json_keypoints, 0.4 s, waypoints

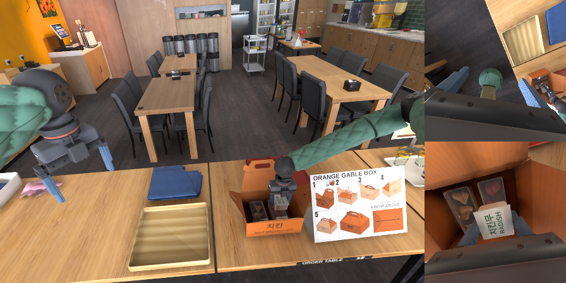R 517 -523 118, -1 0 -100, -78 -63 1, 64. L 800 77 596, 0 0 -100, 0 -100 0, 110. Base. Camera 327 205 930, 51 -66 -55, -81 -58 -6
{"right": {"points": [517.6, -523.3, 238.1, 549.6, -497.2, 117.9, 484.2, -549.6, 118.4]}, "left": {"points": [799.8, 77.1, 715.6, 799.6, 12.5, 595.4, 799.5, 142.5, 595.8]}, "base": [0.0, 0.0, 0.000]}

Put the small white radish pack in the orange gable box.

{"right": {"points": [518.2, -523.1, 203.9, 549.6, -498.0, 83.7, 486.1, -548.9, 84.0]}, "left": {"points": [799.3, 77.3, 715.9, 799.2, 12.7, 595.7, 799.1, 142.7, 596.2]}}
